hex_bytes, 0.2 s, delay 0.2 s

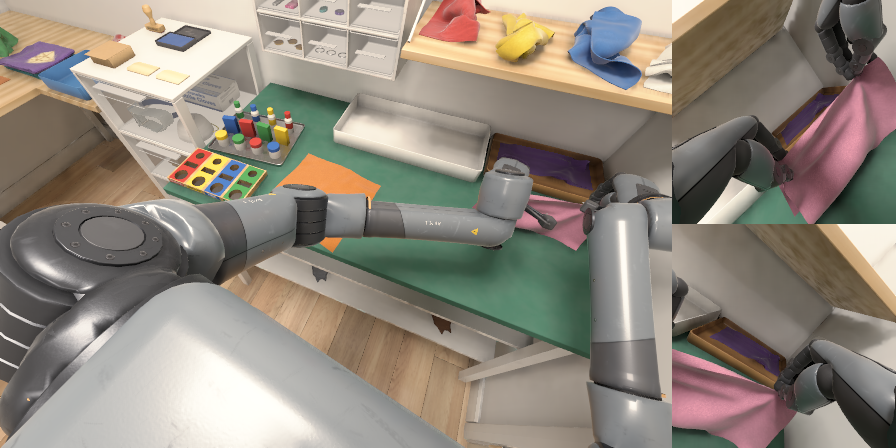R 553 485 373, 18 94 29, 50 -34 80, 0, tips 16 50 120, 24 54 124, 6 56 125, -13 49 121. L 389 521 439, 19 94 27, -53 33 -78, 0, tips 15 -40 124, 24 -51 125, 6 -52 125, -13 -47 121. Base. Camera 611, 0 83 56, 100 0 0

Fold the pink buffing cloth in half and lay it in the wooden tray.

800804804800800800FFF800800800800800800800800800800800800800800800800800800FFF800800800800800800800800800800800800800800800
